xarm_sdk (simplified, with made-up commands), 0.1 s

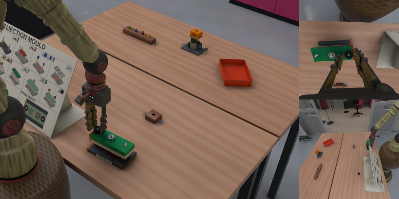R 352 -2 100, 0 0 -100, -30 95 0, 37. Base. Camera -245 -981 1100, 52 60 -61, 78 -62 5
arm.set_servo_cartesian([352.1, -2.1, 100.3, -179.9, 0.0, -162.5])
arm.set_gripper_position(236)
base.move(0.0, 0.0, 0.0)

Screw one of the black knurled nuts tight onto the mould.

arm.set_servo_cartesian([352.4, -2.5, 100.9, -179.9, 0.0, -131.0])
